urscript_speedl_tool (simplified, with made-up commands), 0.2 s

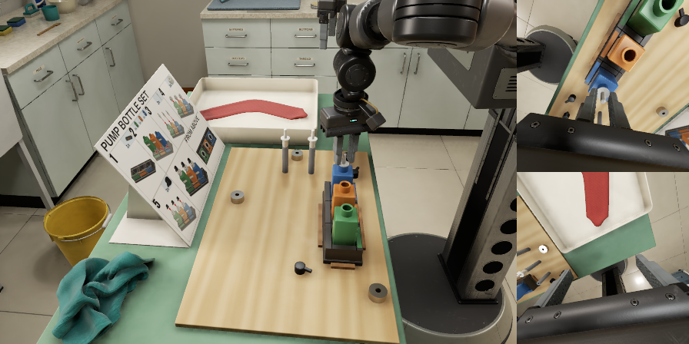R 190 394 1203, 0 100 0, 34 0 94, 110. L 172 515 754, 0 100 0, -98 0 -21, 20. Camera 668, -2 59 81, 100 4 0

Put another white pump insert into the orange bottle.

right: speedl(in_tool([0.000, 0.000, 0.000, 0.00, 0.00, 0.00]), a=5)
right: rq_move(0)
left: speedl(in_tool([-0.005, -0.002, -0.096, 0.00, 0.00, 0.00]), a=5)
left: rq_move(208)
